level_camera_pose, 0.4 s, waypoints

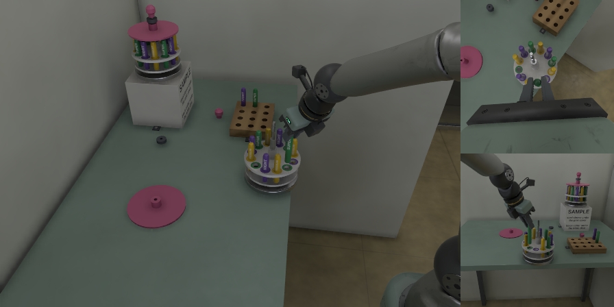R 139 585 804, -26 86 43, 86 0 51, 15. Base. Camera 767, -1 62 78, 100 2 0
R535646451474586543586500551015 B500500500

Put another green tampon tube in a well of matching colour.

R535649451474587543586500551014
